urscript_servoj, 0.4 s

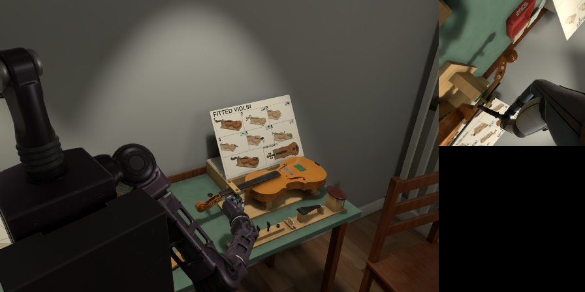R joints -43 10 54 90 -25 29 -28, 150 -578 146, 39 -92 -6, 92 39 -3, 0, tips 13 28 105, 14 43 105, 5 37 56, -9 35 50, -18 34 45. Torso joints 805. Base. Camera -533 97 903, 66 -57 -49, -66 -75 -1
servoj([-0.7513, 0.1772, 0.9506, 1.5740, -0.4361, 0.5087, -0.4865])
rq_move(255)
set_thumb([0.013, 0.028, 0.105])
set_index([0.014, 0.043, 0.105])
set_middle([0.005, 0.037, 0.056])
set_ring([-0.009, 0.035, 0.050])
set_little([-0.018, 0.034, 0.045])
set_torso([0.805])
set_base([0.000, 0.000, 0.0000])

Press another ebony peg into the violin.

servoj([-0.4101, 0.0733, 1.0127, 1.7687, -0.6418, 0.1841, -0.8065])
set_thumb([0.014, 0.035, 0.103])
set_index([0.015, 0.038, 0.104])
set_middle([0.005, 0.037, 0.057])
set_base([0.000, 0.000, 0.0001])
